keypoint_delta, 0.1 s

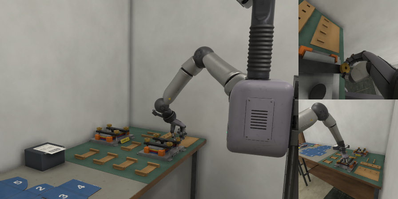R 147 390 1296, 0 100 0, 92 0 40, 19, tips 9 24 104, 20 56 105, 5 55 104, -9 36 47. Base. Camera 1307, 0 15 99, 100 -2 0

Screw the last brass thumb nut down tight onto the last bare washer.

R500500500514500508487500492t512528488i498485495m499489496r500500500
